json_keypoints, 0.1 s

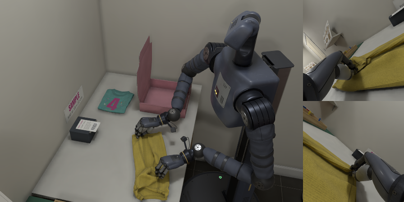R 469 -181 24, 58 2 -82, 82 3 58, 0, tips 16 39 125, 22 51 126, 6 50 126, -13 47 122, -28 49 109. L 418 86 31, 57 8 -82, -81 -12 -57, 0, tips 13 -42 124, 21 -48 125, 6 -49 125, -13 -47 121, -27 -49 110. Base. Camera 639 1026 1264, -15 -76 -63, -98 19 0
{"right": {"points": [399.8, -183.9, 121.9, 460.9, -181.5, 18.2, 477.2, -180.9, 29.7], "thumb": [15.7, 39.1, 125.0], "index": [21.8, 51.2, 125.9], "middle": [5.8, 49.6, 126.1], "ring": [-12.8, 46.8, 122.0], "little": [-27.8, 48.9, 109.2]}, "left": {"points": [350.2, 76.0, 128.9, 410.1, 84.6, 24.8, 426.3, 87.0, 36.2], "thumb": [13.0, -42.1, 124.2], "index": [21.0, -48.3, 125.0], "middle": [6.5, -49.2, 125.1], "ring": [-12.9, -46.9, 121.2], "little": [-27.1, -49.2, 109.6]}, "base": [0.0, 0.0, 0.000]}

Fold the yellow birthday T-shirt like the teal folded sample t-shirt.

{"right": {"points": [399.9, -184.0, 121.9, 460.9, -181.7, 18.1, 477.2, -181.1, 29.7], "thumb": [18.2, 59.1, 114.0], "index": [19.8, 44.2, 121.4], "middle": [4.3, 50.1, 123.1], "ring": [-12.8, 54.3, 122.0], "little": [-28.8, 57.9, 110.2]}, "left": {"points": [350.3, 76.0, 129.0, 410.0, 84.7, 24.8, 426.6, 87.1, 36.5], "thumb": [17.5, -60.1, 114.2], "index": [20.0, -44.3, 121.5], "middle": [4.5, -49.2, 122.1], "ring": [-13.4, -56.9, 122.2], "little": [-29.6, -59.2, 110.1]}, "base": [-0.2, 0.0, 0.000]}
